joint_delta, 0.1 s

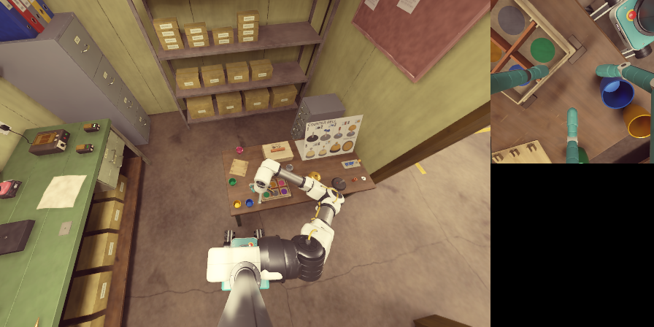R joints 48 42 -61 119 -118 103 132, 371 -108 900, 1 0 -100, -41 91 0, 69, tips 0 -41 199, 36 21 199, -35 21 200. Torso joints 433. Base. Camera 47 -11 1940, 47 -1 -88, -3 -100 0

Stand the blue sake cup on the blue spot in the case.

R533438434521497508513501t500500500i500500500m499501500 B500500500
